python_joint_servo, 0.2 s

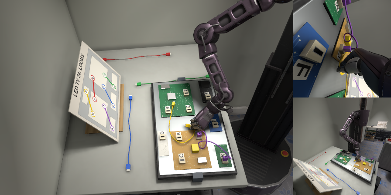R joints 28 48 -81 94 -15 -67 62, 421 -287 56, 11 -59 -80, 98 18 0, 0, tips 13 35 106, 14 45 106, 6 37 53, -8 35 48, -18 34 44. Torso joints 871. Base. Camera 1019 -71 1040, -50 -38 -78, -55 83 -6
arm.servo_j([0.486, 0.845, -1.417, 1.648, -0.259, -1.176, 1.089])
arm.gripper.move(0.000)
arm.move_thumb(0.013, 0.035, 0.106)
arm.move_index(0.014, 0.045, 0.106)
arm.move_middle(0.006, 0.037, 0.053)
arm.move_ring(-0.008, 0.035, 0.048)
arm.move_little(-0.018, 0.034, 0.044)
torso.move(0.871)
base.move(0.000, 0.000, 0.000)

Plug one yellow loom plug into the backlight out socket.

arm.servo_j([0.494, 0.867, -1.409, 1.701, -0.241, -1.203, 1.068])
arm.move_thumb(0.014, 0.058, 0.097)
arm.move_index(0.018, 0.023, 0.096)
arm.move_little(-0.018, 0.034, 0.043)
